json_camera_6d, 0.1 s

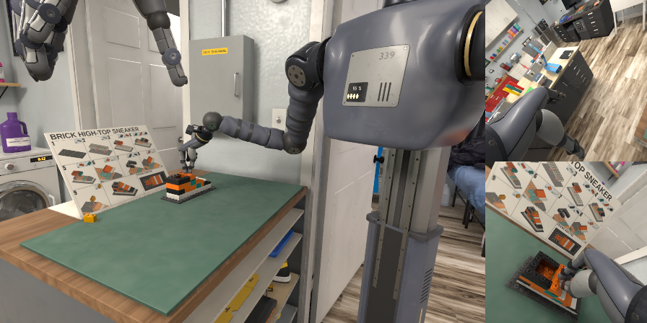R -212 33 1072, -4 98 21, -85 -14 50, 0, tips 14 39 125, 24 52 126, 6 52 125, -10 40 66, -22 39 59. L -117 -86 258, -2 98 21, 84 -10 54, 96, tips 15 12 123, 21 -106 124, 4 -106 125, -13 -107 122, -28 -104 102. Base. Camera 371, 2 -98 -21
{"right": {"position": [-0.212, 0.033, 1.072], "rotation": [-0.520, 0.163, -0.838, -0.853, -0.143, 0.501], "gripper": 0.000, "thumb": [0.014, 0.039, 0.125], "index": [0.024, 0.052, 0.126], "middle": [0.006, 0.052, 0.125], "ring": [-0.010, 0.040, 0.066], "little": [-0.022, 0.039, 0.059]}, "left": {"position": [-0.117, -0.086, 0.258], "rotation": [-0.545, -0.191, 0.816, 0.838, -0.097, 0.537], "gripper": 0.096, "thumb": [0.015, 0.012, 0.123], "index": [0.021, -0.106, 0.124], "middle": [0.004, -0.106, 0.125], "ring": [-0.013, -0.107, 0.122], "little": [-0.028, -0.104, 0.102]}, "base": [0.000, 0.000, 0.000]}

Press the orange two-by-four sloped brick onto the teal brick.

{"right": {"position": [-0.213, 0.059, 1.080], "rotation": [-0.523, 0.172, -0.835, -0.852, -0.119, 0.509], "gripper": 0.000, "thumb": [0.018, 0.064, 0.113], "index": [0.020, 0.039, 0.120], "middle": [0.005, 0.041, 0.119], "ring": [-0.010, 0.040, 0.064], "little": [-0.021, 0.039, 0.057]}, "left": {"position": [-0.125, -0.085, 0.263], "rotation": [-0.545, -0.184, 0.818, 0.838, -0.100, 0.536], "gripper": 0.096, "thumb": [0.015, 0.012, 0.123], "index": [0.021, -0.106, 0.124], "middle": [0.004, -0.106, 0.125], "ring": [-0.013, -0.107, 0.122], "little": [-0.028, -0.104, 0.102]}, "base": [0.000, 0.000, 0.000]}
